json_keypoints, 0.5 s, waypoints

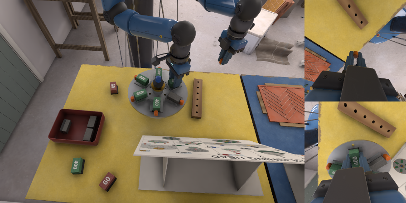R 371 -145 100, 0 0 -100, 98 -18 0, 26. L 418 89 128, 0 -1 -100, -99 17 0, 14. Base. Camera 686 -496 645, -44 33 -84, 59 81 1
{"right": {"points": [370.7, -145.2, 219.7, 348.4, -141.1, 99.6, 393.8, -149.3, 99.8]}, "left": {"points": [418.0, 89.8, 247.7, 401.2, 92.0, 127.7, 434.4, 86.2, 127.7]}, "base": [0.0, 0.0, 0.000]}

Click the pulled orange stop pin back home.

{"right": {"points": [370.8, -144.7, 218.3, 341.1, -139.8, 98.2, 401.4, -150.5, 98.5]}, "left": {"points": [418.0, 89.3, 247.8, 407.9, 90.4, 127.9, 427.6, 87.0, 127.8]}, "base": [-0.1, 0.0, 0.000]}
